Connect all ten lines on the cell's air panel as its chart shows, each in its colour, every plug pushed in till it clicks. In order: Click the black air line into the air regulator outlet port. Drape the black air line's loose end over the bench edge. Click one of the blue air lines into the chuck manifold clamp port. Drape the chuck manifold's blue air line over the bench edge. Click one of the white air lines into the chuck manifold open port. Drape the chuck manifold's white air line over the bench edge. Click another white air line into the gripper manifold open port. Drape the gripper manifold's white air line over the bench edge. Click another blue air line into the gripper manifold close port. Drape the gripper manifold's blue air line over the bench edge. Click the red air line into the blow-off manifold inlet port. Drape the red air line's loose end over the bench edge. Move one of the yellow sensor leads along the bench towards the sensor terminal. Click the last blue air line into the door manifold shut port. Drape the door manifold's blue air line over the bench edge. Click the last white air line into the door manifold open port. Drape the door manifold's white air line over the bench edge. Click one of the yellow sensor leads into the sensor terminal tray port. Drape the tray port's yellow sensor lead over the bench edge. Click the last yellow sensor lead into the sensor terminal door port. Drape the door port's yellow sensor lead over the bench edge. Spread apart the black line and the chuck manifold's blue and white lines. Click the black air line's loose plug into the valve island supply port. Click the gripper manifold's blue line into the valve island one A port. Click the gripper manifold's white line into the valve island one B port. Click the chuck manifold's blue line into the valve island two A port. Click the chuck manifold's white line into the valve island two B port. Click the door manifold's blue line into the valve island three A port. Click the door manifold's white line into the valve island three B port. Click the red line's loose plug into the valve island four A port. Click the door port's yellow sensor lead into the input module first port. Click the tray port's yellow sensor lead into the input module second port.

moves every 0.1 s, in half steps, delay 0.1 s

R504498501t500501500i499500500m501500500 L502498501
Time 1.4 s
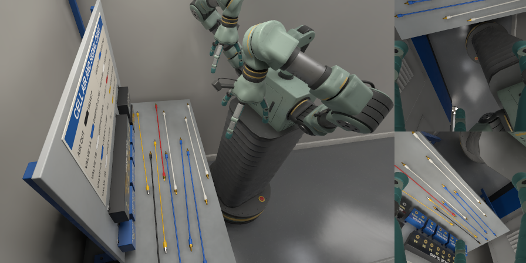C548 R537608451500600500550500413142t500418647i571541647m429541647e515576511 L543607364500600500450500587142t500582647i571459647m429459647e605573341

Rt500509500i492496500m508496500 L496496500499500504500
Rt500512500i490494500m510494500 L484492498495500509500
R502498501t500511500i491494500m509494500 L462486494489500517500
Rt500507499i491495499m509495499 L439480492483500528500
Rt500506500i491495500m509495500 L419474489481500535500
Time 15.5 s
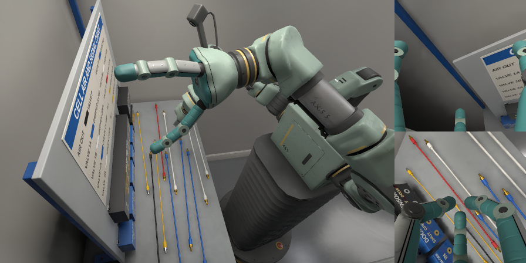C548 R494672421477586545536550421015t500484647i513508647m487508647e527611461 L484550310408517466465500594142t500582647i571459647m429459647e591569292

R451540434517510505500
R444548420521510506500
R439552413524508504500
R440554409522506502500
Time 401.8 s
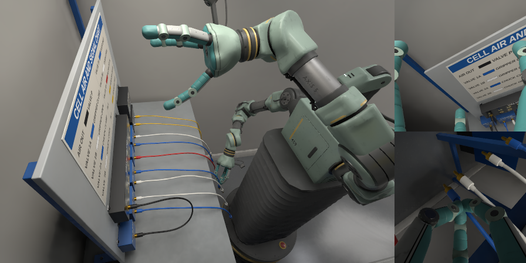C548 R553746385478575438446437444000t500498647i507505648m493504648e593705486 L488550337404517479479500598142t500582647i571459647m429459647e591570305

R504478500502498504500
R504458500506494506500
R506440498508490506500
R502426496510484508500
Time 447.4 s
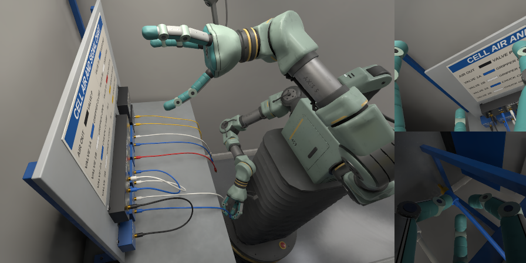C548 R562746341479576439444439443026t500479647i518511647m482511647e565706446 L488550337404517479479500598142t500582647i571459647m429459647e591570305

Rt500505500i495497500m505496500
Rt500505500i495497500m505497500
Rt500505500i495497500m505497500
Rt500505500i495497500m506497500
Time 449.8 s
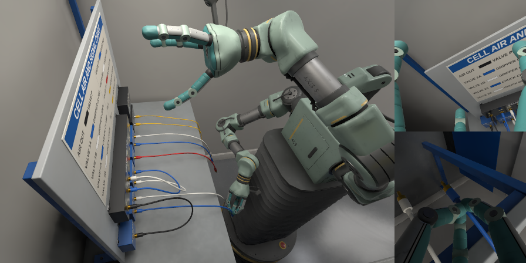C548 R562732342481579442455441433000t500501643i507505649m493504649e555696442 L488550337404517479479500598142t500582647i571459647m429459647e591570305

R482432501519462515500
R480436501519460515500
R478440501519458515500
R478442501519458515500
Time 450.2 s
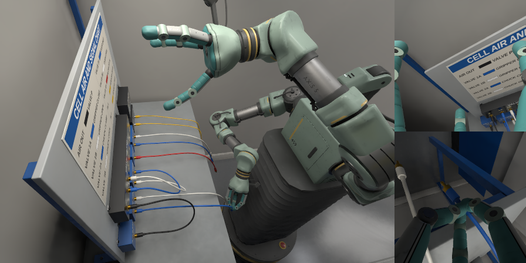C548 R559721342486584447477446419000t500501643i507505649m493504649e544681438 L488550337404517479479500598142t500582647i571459647m429459647e591570305

R478440501519458515500
R478440501519458515500
R478440499519458515500
R478440499519458515500
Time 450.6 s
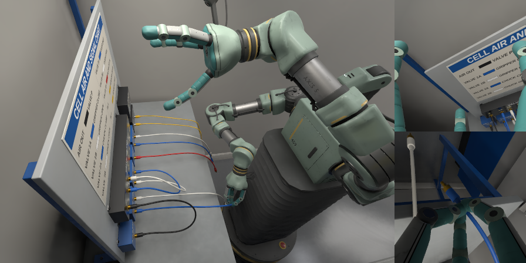C548 R555711342491589455503455411000t500502643i507505649m493503649e538665434 L488550337404517479479500598142t500582647i571459647m429459647e591570305

R478440501519458515500
R476438503519460517500
R472436505519462519500
R468434507519464523500
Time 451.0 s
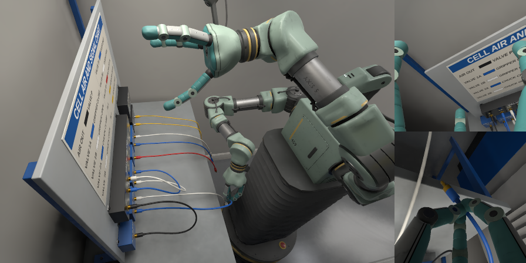C548 R551701343493593463529467410000t500502643i507505649m493503649e535651430 L488550337404517479479500598142t500582647i571459647m429459647e591570305

R460430510521468527500
R453428514521470531500
R449424516521472533500
R449424518521472535500
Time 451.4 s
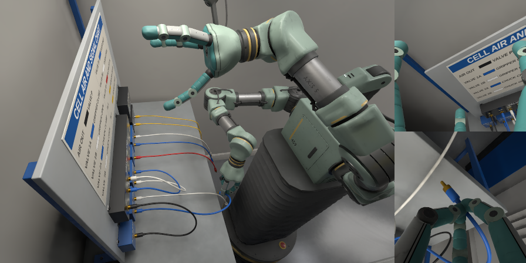C548 R543690345484595472551484415000t500502643i507505649m493503649e534636428 L488550337404517479479500598142t500582647i571459647m429459647e591569305

R447422518521472535500
R447424518520474537500
R447424518521474535500e506450500
R447424518521474535500
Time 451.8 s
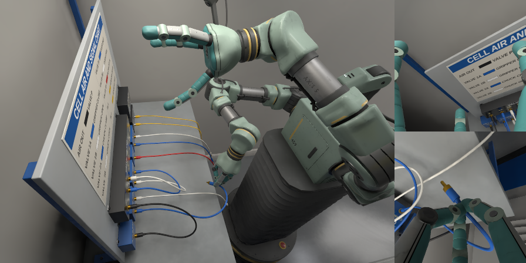C548 R533677348468593480565506424000t500502643i507505649m493503649e535624427 L488550337404517479479500598142t500582647i571459647m429459647e591569305

R447424518521474535500
R447424518520472537500
R445428518520472537500
R443432520521472535500
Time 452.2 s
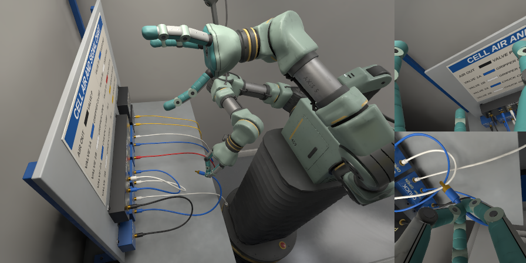C548 R523664351452586485573530438000t500502643i506505649m493503649e536616428 L488550337404517479479500598142t500582647i571459647m429459647e591569305

R439446519523474533500
R433460517523472531500
R425480515525472529500e490544512
R417494515527472529500
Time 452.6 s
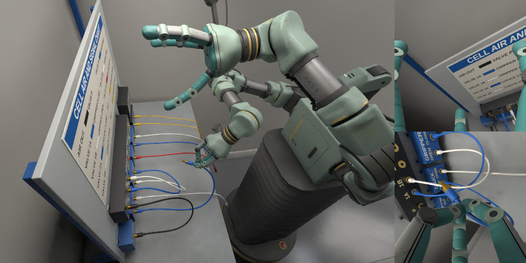C548 R511655354438577486574551456000t500502643i506505649m493503649e536617431 L488550337404517479479500598142t500582647i571459647m429459647e591569305

R413504514529472527500
R413508514529472527500
R413508514529470527500
R415510514529470527500
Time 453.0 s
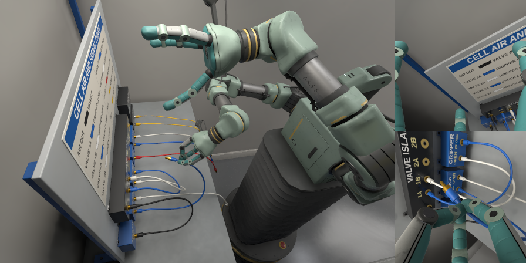C548 R496655357429569488570568479000t500502643i506506649m493503649e534627433 L488550337404518479479500598142t500582647i571459647m429459647e591569305

R417512513527472525500
R423518511523476523500
R434526505519480519500
R444534500513484517500
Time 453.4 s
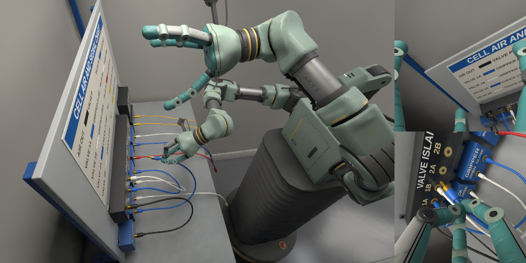C548 R481658359422561486561579501000t500501643i506506649m493503649e534636436 L488550337404517479479500598142t500582647i571459647m429459647e591569305

R456536496510488510500
R466536495508490508500
R478526495
R488518495502496504500
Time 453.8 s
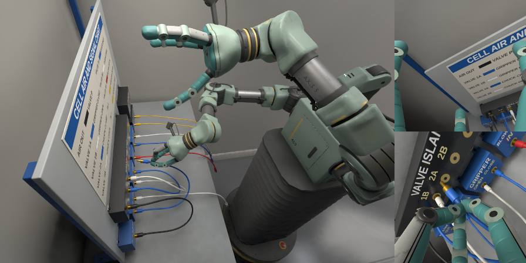C548 R472665358419557484556582511000t500501643i506506649m493503649e534641436 L488550337404518479479500598142t500582647i571459647m429459647e591569305

R494506498
R500502500
hold
hold
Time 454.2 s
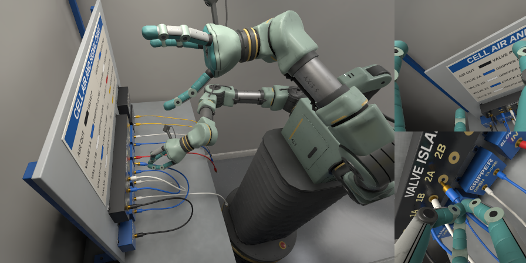C548 R471666358419556483555583511000t500501643i506506649m493503649e534642436 L488550337404517479479500598142t500582647i571459647m429459647e591569305

hold
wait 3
R500494500502496492500
R494492500505494482500
R486490499507492470500
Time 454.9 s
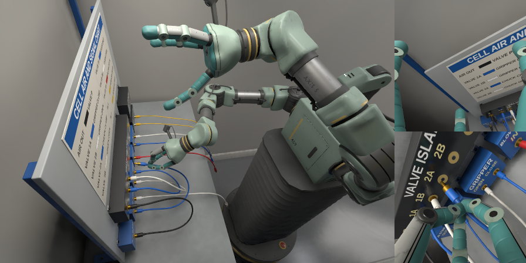C548 R471667358420558483556582513000t500501643i506506649m493503649e534641436 L488550337404517479479500598142t500582647i571459647m429459647e591569305

R482490497508490462500
R482490497508488462500
R488490495505490470500
R494492498503494482500
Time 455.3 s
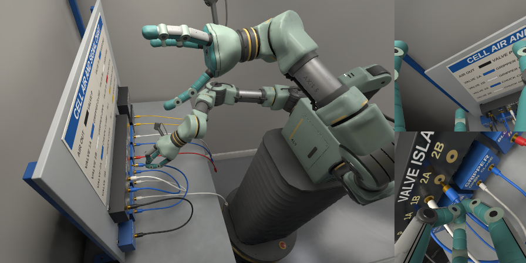C548 R468666357435574482571567520000t500501643i506506649m493503649e534635431 L488550337404517479479500598142t500582647i571459647m429459647e591569305

hold
hold
hold
hold
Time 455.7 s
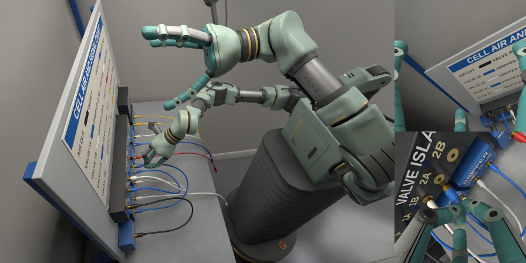C548 R467666357440578481574563522000t500501643i506506649m493503649e534634430 L488550337404517479479500598142t500582647i571459647m429459647e591569305

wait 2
R502498502
R498498502
R494498500
R490498498
R488498497
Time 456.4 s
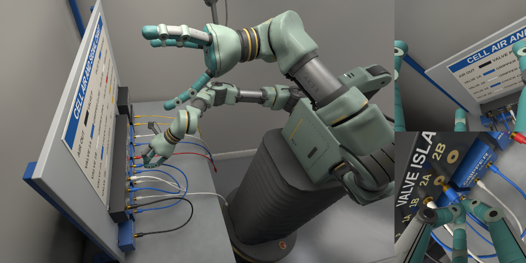C548 R466666357440577481574563522000t500501643i506506649m493503649e534635429 L488550337404517479479500598142t500582647i571459647m429459647e591569305

R490496498
R492496498
R492494498
R490496500
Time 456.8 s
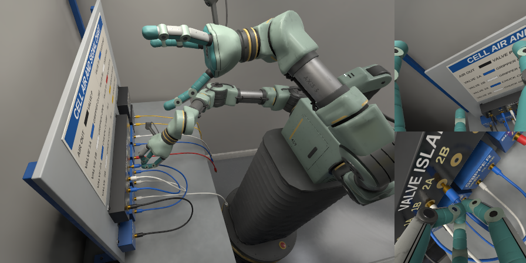C548 R464666356440578481574563522000t500501643i506506649m493503649e534635428 L489550337404517479479500598142t500582647i571459647m429459647e591569305

R488496499
R488496499
hold
hold
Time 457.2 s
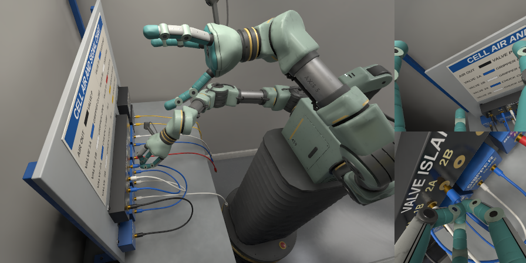C548 R463666356440578481575563522000t500501643i506506649m493504649e534634426 L489550337404517479479500598142t500582647i571459647m429459647e591569305

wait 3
R498498502t500529475i456472447m545474447
R500498502t500520484i465477463m538479462
R502498502t500499497i487490487m515492487
R504498502t500484503i506501497m495504497
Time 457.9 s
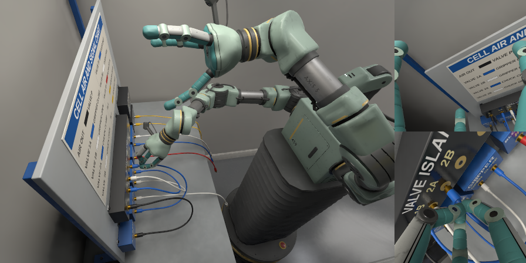C548 R463665356440578481575563522000t500501643i506506649m493503649e534634426 L489550337404517479479500598142t500582647i571459647m429459647e591569305

R504500502500502508500t500482504i509503498m492506498
R504500502497502516500t500485505i508504499m493506499
R506504500495502526500i505503501m495503501
R506504500493504534500t500499500m499501501
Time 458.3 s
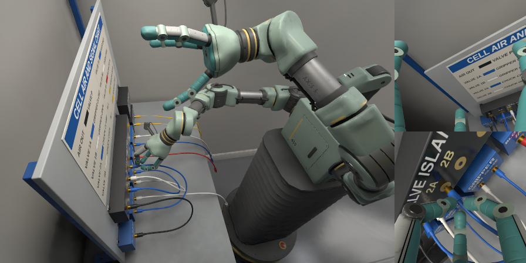C548 R462666356436574481571567521017t500483647i515508646m485508646e534636429 L488550337404518479479500598142t500582647i571459647m429459647e591569305

R506506500490504540500i500500501
R502506500490504542500
R502508498488504542500
R502508498488504542500
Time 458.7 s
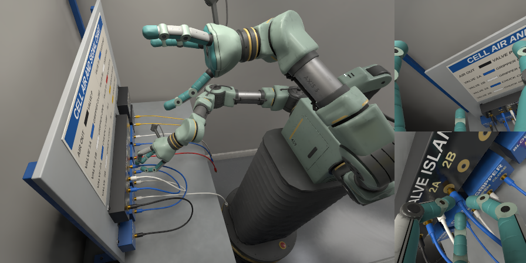C548 R462667356420556479554583515019t500483646i515509647m485509647e534644434 L489550337404517479479500598142t500582647i571459647m429459647e591569305

R504508498490504542500
R504508500490506542500
R502506500490506542500
R502508500490504542500
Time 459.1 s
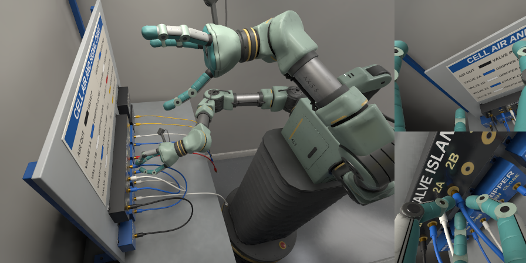C548 R462668356408534479533594508018t500483646i515509647m485509647e535653436 L488550337404517479479500598142t500582647i571459647m429459647e591569305

R502504498492504536500
R502504498493502528500
R502500498495502516500
hold
